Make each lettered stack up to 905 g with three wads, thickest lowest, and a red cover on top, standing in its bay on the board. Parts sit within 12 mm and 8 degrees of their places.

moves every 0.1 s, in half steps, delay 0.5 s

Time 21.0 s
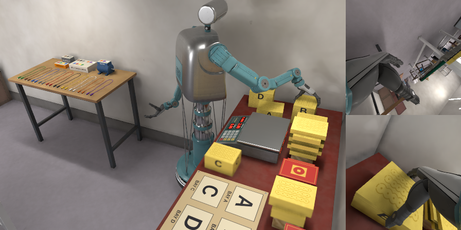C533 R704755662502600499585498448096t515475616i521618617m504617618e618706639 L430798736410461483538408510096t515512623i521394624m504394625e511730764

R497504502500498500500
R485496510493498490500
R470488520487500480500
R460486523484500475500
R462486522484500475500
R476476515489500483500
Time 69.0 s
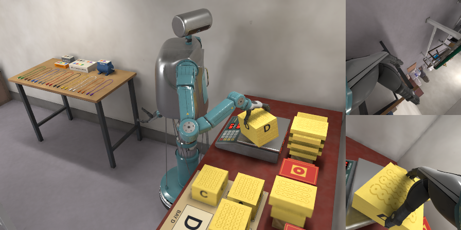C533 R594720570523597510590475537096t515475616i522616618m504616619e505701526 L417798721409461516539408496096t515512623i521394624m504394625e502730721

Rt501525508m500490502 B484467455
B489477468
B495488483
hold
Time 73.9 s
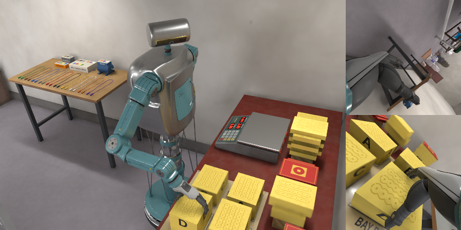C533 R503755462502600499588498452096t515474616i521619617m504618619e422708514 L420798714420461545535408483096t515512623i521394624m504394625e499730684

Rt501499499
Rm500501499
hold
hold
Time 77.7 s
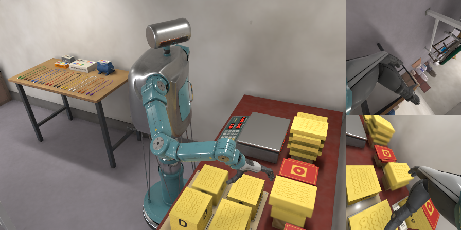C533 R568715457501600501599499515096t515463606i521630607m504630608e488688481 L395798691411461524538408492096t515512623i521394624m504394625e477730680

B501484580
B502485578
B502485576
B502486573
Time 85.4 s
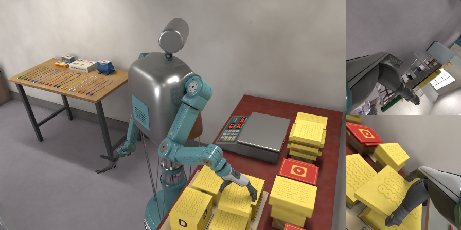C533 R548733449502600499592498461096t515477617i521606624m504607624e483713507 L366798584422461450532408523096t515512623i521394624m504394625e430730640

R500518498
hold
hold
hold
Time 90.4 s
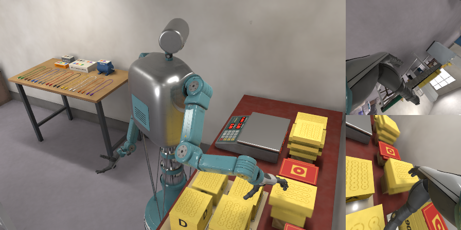C533 R577729450501600500595499531096t515464606i521630607m504630608e504701484 L366798585422461450532408523096t515512623i521394624m504394625e430730640

R556500515500464500500
R556502515500464500500
R554504516500464500500
R548516515500468500500
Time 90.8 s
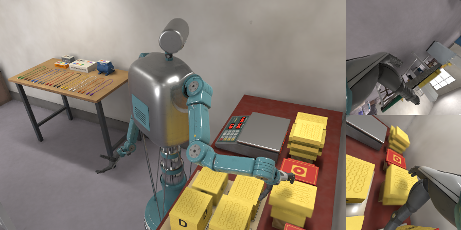C533 R591729454501600501581499559096t515464606i521630607m504630608e520696478 L366798585422461450532408523096t515512623i521394624m504394625e430730640

R539530513500474498500
R526534507500482498500
R513530504
R504520501498498500500
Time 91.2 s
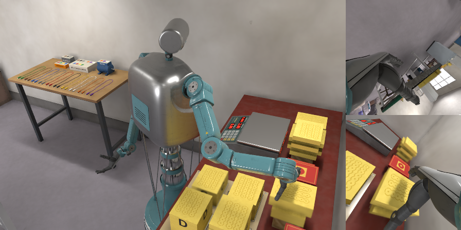C533 R602729457501600501562499578096t515464606i521630607m504630608e536689477 L366798585422461450532408523096t515512623i521394624m504394625e430730640

hold
hold
R502510500502500500500t500501501i500499501m500498501
R502518498t500506506i500493506m500493506
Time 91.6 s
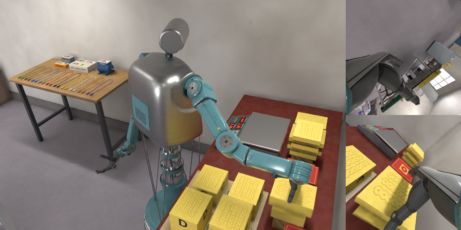C533 R610735460501600501548498588096t515464606i521630607m504630608e546686479 L366798585422461450532408523096t515512623i521394624m504394625e430730640

R502516498t500512510i500488510m500488510
R500510498t500512509i500489509m500488509
R498504498t500510506i500488509m500487509
Rt500501502i500496503m500495503
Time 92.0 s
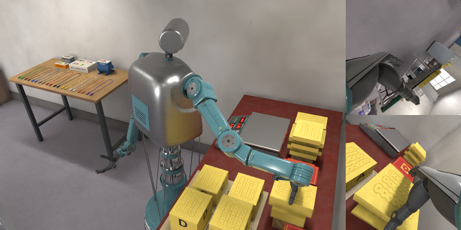C533 R610737460501600500548499588096t515464606i521630607m504630608e546686479 L366798585422461450532408523096t515512623i521394624m504394625e430730640

Rt500500499i500497501m500499499
R500504498t500506502i500495501m500499498
Rt500511504i500492502m500498499
Rm500497500
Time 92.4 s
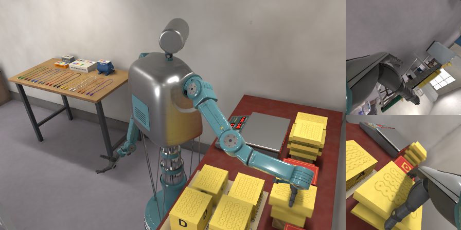C533 R610740459501600501548498588096t515473615i521620616m504620618e548686480 L366798585422461450532408523096t515512623i521394624m504394625e430730640

Rt499514505i500488505m500492503
Rt500513505
Rm500493503
Rt500513505i500490505m500493503
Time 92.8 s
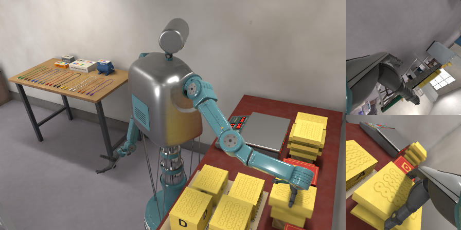C533 R610740459501600502548498588096t516475615i521617617m504617618e548686480 L366798585422461450532408523096t515512623i521394624m504394625e430730640

R500500500t500513505i500490504
R498484500t500513505i500490504m500494503
R495468503498502502500t500513504i499489504m500493502
R480448510500508500500
R458438516500518500500t500514504i499490504m500493502
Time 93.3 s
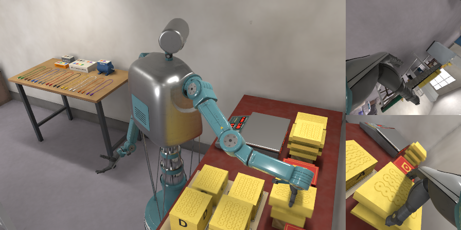C533 R610740459501600502548498588096t515478617i521614619m504614620e548686480 L366798585422461450532408523096t515512623i521394624m504394625e430730640

R432446517500526500500
R414460517500532500500
R406472508502536500500
R404480499502536500500
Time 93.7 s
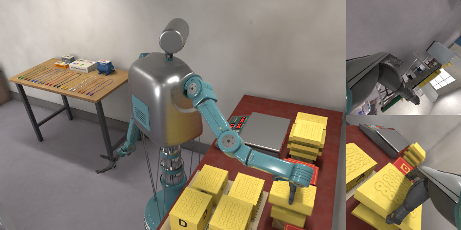C533 R609736460500600501549499587096t516481619i521612620m504612622e546686479 L366798584422461450532408523096t515512623i521394624m504394625e430730640

R407490484502536500500t498509502i500489503
R413496470500536500500
R421500461500536500500
R428500453502534500500
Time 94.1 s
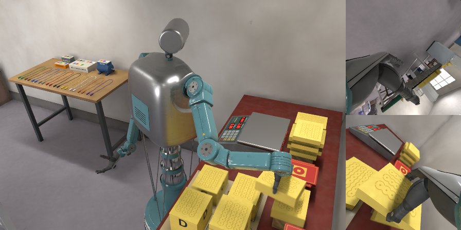C533 R594726463501600501566499575096t516484620i521612621m504611622e526694478 L366798585422461450532408523096t515512623i521394624m504394625e430730640

R440506453502528500500
R455510460500522502500
R475506476498512502500
R492500491500504500500
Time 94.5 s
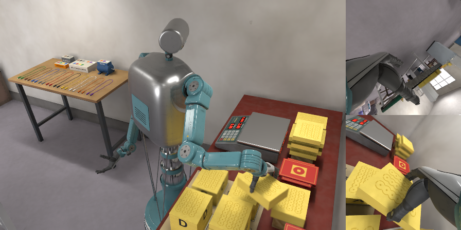C533 R572724457502600500585498552096t516485621i521611621m504611622e503701484 L366798585422461450532408523096t515512623i521394624m504394625e430730640

hold
R502500502500500500500
hold
R500498500 B505503498
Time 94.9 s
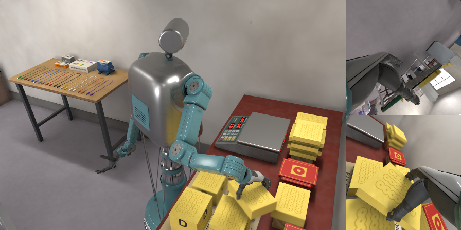C533 R562725449502600501593498537096t516485621i521611621m504611622e496701486 L366798584422461450532408523096t515512623i521394624m504394625e430730640

B513508496
B523514493
B532519490
B539524487
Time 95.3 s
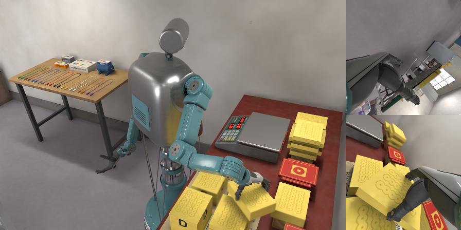C533 R562725449502600501593498537096t516486621i521611621m504611622e496701486 L366798584422461450532408523096t515512623i521394624m504394625e430730640

B545528485
Rt497508502m501493502 B551531483
B554533482
B556533481
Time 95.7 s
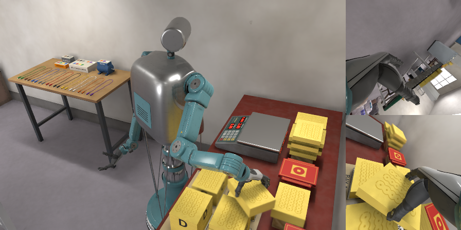C533 R563725455502600501594498535096t516486621i521611621m504611622e498701491 L369798594422461452532408522096t515512623i521394624m504394625e433730646

B556533482
B554533482
B551531483
Rt500508501m500493501 B547528484
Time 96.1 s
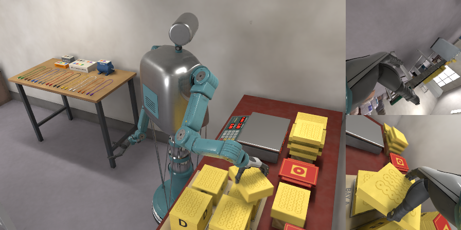C533 R568725476502600501595498530096t515485621i521610621m505610623e505701518 L382798625419461456533408521096t515512623i521394624m504394625e450730676

B541525486
B534521489
B526516492
B516510495
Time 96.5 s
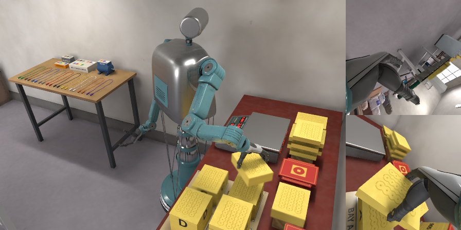C533 R573725494502600501597498525096t514485621i521610621m505611623e511701536 L395798652417461460534408519096t515512623i521394624m504394625e463730696

B507504497
hold
hold
hold
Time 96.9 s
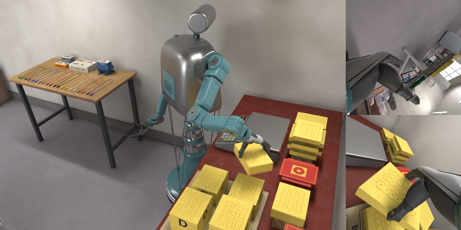C533 R578725509502600500598498521096t515486621i521611621m505610623e518701554 L406798674416461463535408518096t515512623i521394624m504394625e477730717

hold
hold
hold
R476506498500510500500
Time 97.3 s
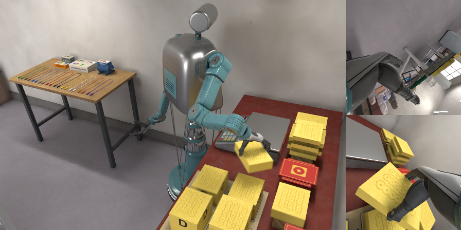C533 R579725510502600501598498521096t515486621i521611621m505610623e520701558 L408798677415461464535408517096t515512623i521394624m504394625e480730721

R451516499500520500500
R429522499500528500500
R420524498500530500500
R418526497500532500500
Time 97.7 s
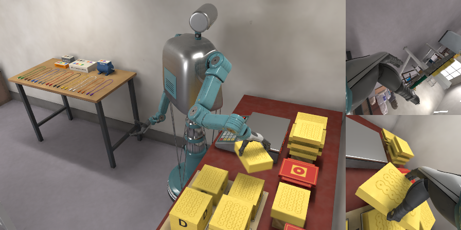C533 R579725511502600501598498521096t515486621i521611621m505610623e520701558 L408798677415461464535408517096t515512623i521394624m504394625e480730721

R418528499500534500500
R416528498500534500500
R416526498500532500500
R416526498500532500500
